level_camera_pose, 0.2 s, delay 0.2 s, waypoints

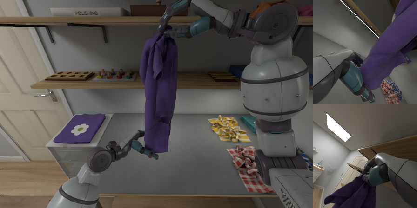R 39 20 434, -78 55 31, -51 -84 20, 0, tips 23 68 148, 31 87 154, 5 87 153. L -6 488 413, 95 31 -2, -2 -1 -100, 110, tips 21 7 153, 30 -124 155, 6 -123 155. Base. Head 0 32. Camera 1520, 0 52 85, 100 0 0
R510505359422555531449416520000t500500500i500500500m500500500 L498622353595531498498499400110t500500500i500500500m500500500 B500500500 E500500

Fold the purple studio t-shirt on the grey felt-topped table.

Rt503521487i499480493m500493498 L499618352595532498498499400098t500493500i500505499m500508500 E499500
